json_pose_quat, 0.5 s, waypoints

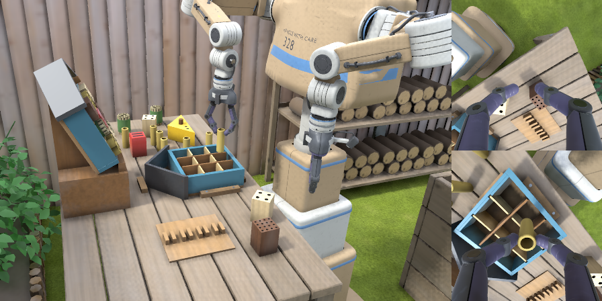R 318 -91 168, 0 -1 -100, -59 81 0, 20, tips 0 -18 145, 0 18 146. L 301 335 191, 1 0 -100, 64 77 0, 22, tips 0 20 146, 0 -19 147. Base. Camera 960 1008 715, -46 -77 -44, -87 50 4
{"right": {"position": [0.318, -0.091, 0.168], "rotation": [0.002, 0.307, -0.952, 0.003], "gripper": 0.020, "thumb": [0.000, -0.018, 0.145], "index": [0.000, 0.018, 0.146]}, "left": {"position": [0.301, 0.335, 0.191], "rotation": [0.004, 0.342, 0.940, -0.001], "gripper": 0.022, "thumb": [0.000, 0.020, 0.146], "index": [0.000, -0.019, 0.147]}, "base": [0.000, 0.000, 0.000]}

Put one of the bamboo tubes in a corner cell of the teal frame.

{"right": {"position": [0.328, -0.045, 0.160], "rotation": [-0.001, 0.308, -0.951, 0.000], "gripper": 0.006, "thumb": [0.000, -0.008, 0.142], "index": [0.000, 0.004, 0.141]}, "left": {"position": [0.301, 0.334, 0.190], "rotation": [0.004, 0.342, 0.940, 0.000]}}
